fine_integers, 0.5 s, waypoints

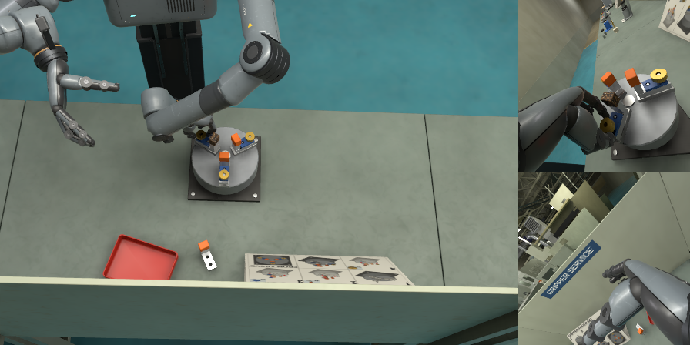R 517 -138 628, 47 85 -22, 81 -52 -28, 96, tips 17 -13 122, 29 106 123, 6 107 125, -18 107 121. L 338 60 149, 1 0 -100, 18 -98 0, 14, tips 17 -26 123, 25 -68 125, 6 -44 75, -13 -40 66. Camera 1108 42 1641, -38 10 -92, 15 99 5
51691,-13756,62782,-18357,-7509,-12402,9600,1685,-1260,12197,2906,10596,12350,560,10688,12460,-1797,10679,12108,33821,6024,14938,-31253,-2775,-152,1360,1706,-2570,12336,2539,-6763,12478,560,-4399,7451,-1309,-4005,6643

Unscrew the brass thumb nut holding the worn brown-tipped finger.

51716,-13752,62778,-18365,-7504,-12407,9600,1683,-1259,12197,2905,10594,12350,560,10686,12460,-1797,10676,12109,33853,6027,14966,-30788,-5990,-117,0,1779,-3837,12051,2431,-5480,12098,560,-4399,7201,-1309,-4005,6393
